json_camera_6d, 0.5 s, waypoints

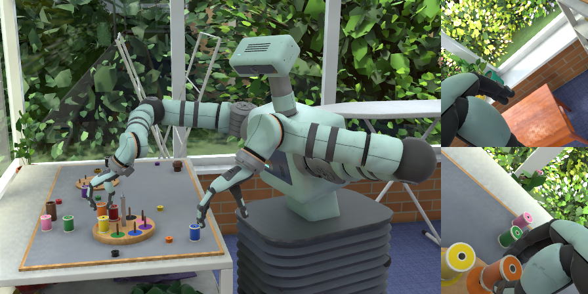R -339 168 1511, 0 97 26, -100 -1 3, 22, tips 12 21 104, 20 56 105, 5 55 105. L 6 147 1102, 0 97 25, 92 -10 39, 81, tips 13 10 103, 18 -89 104, 3 -90 105. Base. Camera 634, 0 -97 -25
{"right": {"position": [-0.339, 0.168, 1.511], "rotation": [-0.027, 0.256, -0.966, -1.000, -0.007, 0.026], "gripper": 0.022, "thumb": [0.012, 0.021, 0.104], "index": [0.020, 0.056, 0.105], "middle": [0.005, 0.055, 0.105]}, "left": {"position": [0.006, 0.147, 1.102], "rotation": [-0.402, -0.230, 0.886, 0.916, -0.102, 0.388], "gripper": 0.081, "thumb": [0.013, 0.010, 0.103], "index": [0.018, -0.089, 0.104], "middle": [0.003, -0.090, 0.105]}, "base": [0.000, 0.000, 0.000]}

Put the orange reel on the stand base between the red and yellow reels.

{"right": {"position": [-0.339, 0.189, 1.516], "rotation": [-0.027, 0.255, -0.966, -1.000, -0.007, 0.026], "gripper": 0.007, "thumb": [0.012, 0.034, 0.101], "index": [0.019, 0.050, 0.103], "middle": [0.005, 0.049, 0.103]}, "left": {"position": [0.006, 0.147, 1.102], "rotation": [-0.402, -0.231, 0.886, 0.916, -0.102, 0.388], "gripper": 0.081, "thumb": [0.013, 0.010, 0.103], "index": [0.018, -0.089, 0.104], "middle": [0.003, -0.090, 0.105]}, "base": [0.000, 0.000, 0.000]}
